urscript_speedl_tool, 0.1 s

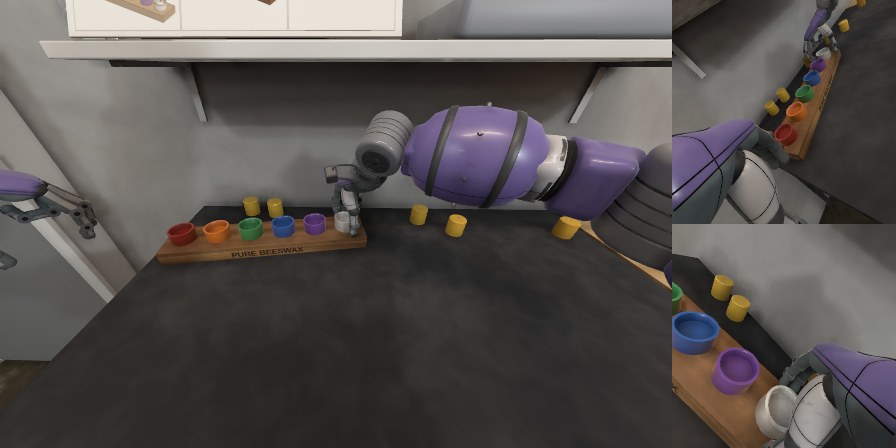R 24 287 425, 0 100 0, -30 0 95, 65, tips 15 6 124, 24 87 125, 6 86 125, -10 41 66. L -424 212 254, 0 100 -1, -58 -1 -81, 67, tips 15 -6 125, 24 -87 125, 6 -88 125, -10 -40 66. Base. Head 0 35. Camera 334, 0 57 82, 100 0 0

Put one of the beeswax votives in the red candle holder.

speedl(in_tool([-0.051, -0.043, -0.100, 0.01, 0.00, 0.05]), a=5) # right
rq_move(82) # right
set_thumb([0.000, 0.000, 0.000]) # right
set_index([0.000, 0.000, 0.000]) # right
set_middle([0.000, 0.000, 0.000]) # right
set_ring([0.000, 0.000, 0.000]) # right
speedl(in_tool([0.000, 0.000, 0.000, 0.00, 0.00, 0.00]), a=5) # left
rq_move(77) # left
set_thumb([0.000, 0.000, 0.000]) # left
set_index([0.000, 0.000, 0.000]) # left
set_middle([0.000, 0.000, 0.000]) # left
set_ring([0.000, 0.000, 0.000]) # left
set_base([0.000, 0.000, 0.00])
set_head([0.00, 0.00])
